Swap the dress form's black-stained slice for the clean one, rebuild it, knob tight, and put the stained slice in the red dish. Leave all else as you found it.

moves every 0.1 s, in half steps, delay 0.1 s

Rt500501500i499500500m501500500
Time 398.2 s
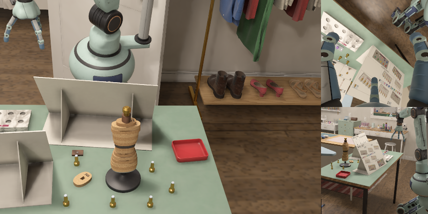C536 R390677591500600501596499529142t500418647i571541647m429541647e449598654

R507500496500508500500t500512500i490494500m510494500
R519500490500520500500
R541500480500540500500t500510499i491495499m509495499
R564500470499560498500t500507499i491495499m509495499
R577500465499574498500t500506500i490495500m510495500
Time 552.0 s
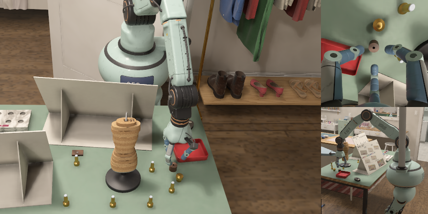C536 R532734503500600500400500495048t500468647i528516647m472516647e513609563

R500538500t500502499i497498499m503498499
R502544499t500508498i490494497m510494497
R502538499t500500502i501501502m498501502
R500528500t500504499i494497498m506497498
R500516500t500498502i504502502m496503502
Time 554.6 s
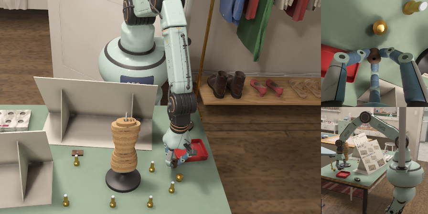C536 R532739503500600500400500495020t500481646i516509646m485510646e513612561

R486412496502486499500
R476408493502466499500
R468404488500450500500i478486486
R464400488501444502500
R464400488501446502500
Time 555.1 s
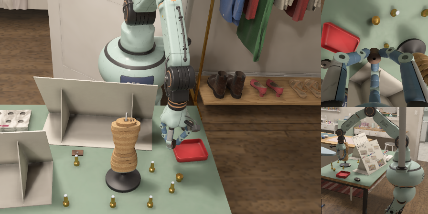C536 R527714501501600499404500472020t500481646i516509646m485510646e508599569

R463400486501446502500
R461402487501446502500i478486486m521485486
R460402485500444500500
R460406485500444500500
R454416482501440502500
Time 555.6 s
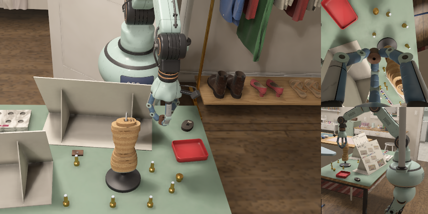C536 R517687497500600499430500428020t500481646i516509646m485509646e502590577

R446432479501440502500
R438454477501450502500
R429468474501458502500
R428486473500462500500
R431496474500464500500
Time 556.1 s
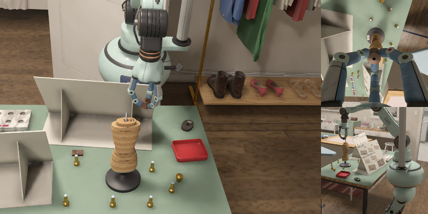C536 R501670492500600500472500404020t500481646i516509646m485509646e495589577

R446502479501472502500
R466502487499482503500
R483502493498490501500
Rm520484486
hold
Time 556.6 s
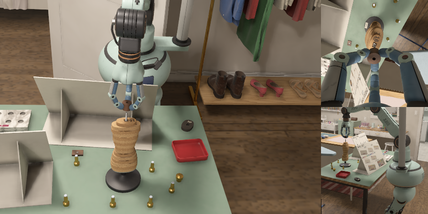C536 R489670487500600500495500400020t500481646i516509646m485509646e490592573

hold
R502506499
R504512498
R502514499
R500514500
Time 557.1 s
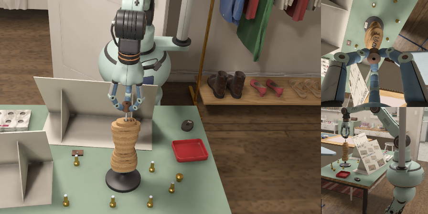C536 R489671486500600500495500400020t500481646i516509646m485509646e491593573

R500514500
R500512500
hold
hold
hold
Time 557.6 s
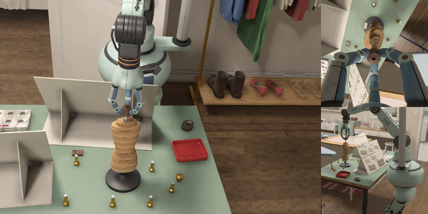C536 R489674486500600500495500400020t500481646i516509646m485509646e491593572

R500508500
R500516500i479486486
R500522500
R500524500
R500522500
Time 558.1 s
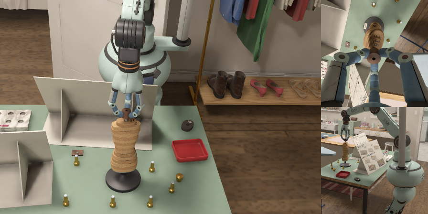C536 R489678486500600500495500400020t500481646i516509646m485509646e491594572

R500516500t500515493i484489490m516488490
R500510500t500505498i494496497m506496497
Rt500499500i501501500m499500500
Rt500497500i502502500m497501500
Rt500495500i504502500m496502500
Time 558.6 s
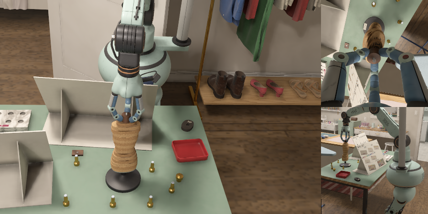C536 R489681486500600500495500400024t500479647i517510646m483510647e491595571

Rt500491500i508505500m491505500
Rt500493500
Rt500496500i505503500m495503500
hold
hold
hold
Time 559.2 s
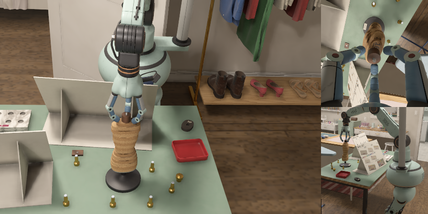C536 R489681486500600500495500400042t500471647i525514646m475514647e491594571

hold
R500488500
R500472500
R500448500
R504438500500498500500
R524456503500486500500
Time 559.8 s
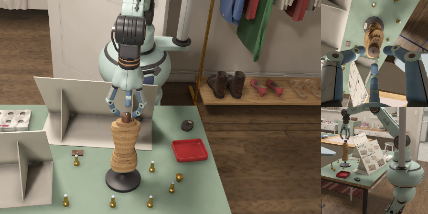C536 R489673486500600500495500400042t500471647i525514646m475514647e491593572

R548488504500470500500t500498500i502501500m499501500
R571520505501456502500
R584542505501446502500m499501500
R587558505500444500500
R582568505499446498500
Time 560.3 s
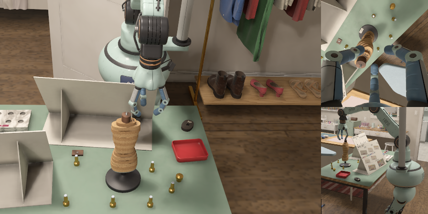C536 R506675488499600500531500405046t500469647i527515646m474515647e497593573

R571576505500442500500
R561584503500436500500
R556588502500436500500
R555592505500440500500
R552592504499442498500
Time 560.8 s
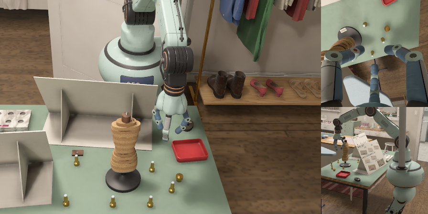C536 R524698489499600500577501437046t500469647i527515646m474515647e505599568

R549592503499440498500
R545588503500440500500
R537582501500442500500
R526580502500450500500
R516576500497462499500
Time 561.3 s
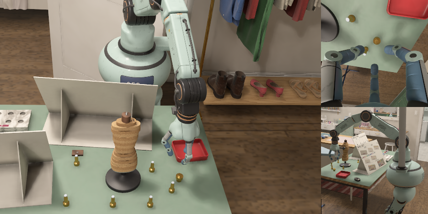C536 R536721490500600501599500486046t500469647i527515646m474515647e513611561

R507558501497474499500
R503538501500482500500
R500516500500490500500
hold
hold
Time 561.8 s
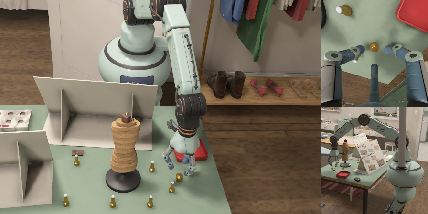C536 R537733490500600500600500506046t500469647i527515646m474515647e515619558

R500500500
hold
R500506500t500505500i496498500m504498500
R500516500
R500530500i496498500
R502542499t500507498i491495497m509494497
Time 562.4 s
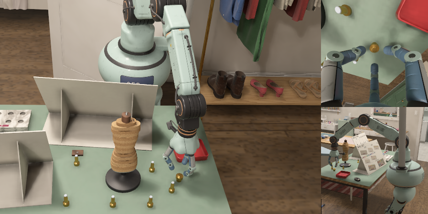C536 R537734491500600500600500505040t500472647i525514646m476514647e515620557

R502544499t500501500i499500500m501499500
R499536498
R499522498i503502502
R500510500
hold
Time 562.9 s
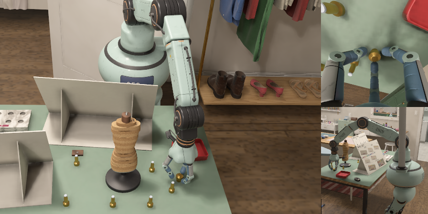C536 R537744490500600500600500505034t500475647i522513646m479512646e516626555

hold
Rt500505500i495497500m504498500
hold
Rt500505500i495497500m504498500
Rt500505500i495497500m504497500
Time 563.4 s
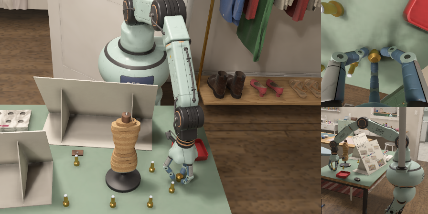C536 R537744490500600500600500505027t500479647i519511647m481511647e516626555

Rt500505500i495497500m504497500
Rt500501500i495497500m501500500
R500500500t500511494i485491491m514492492
Rt500523487i472484480m528484481
Rt500525486i471483477m530483478
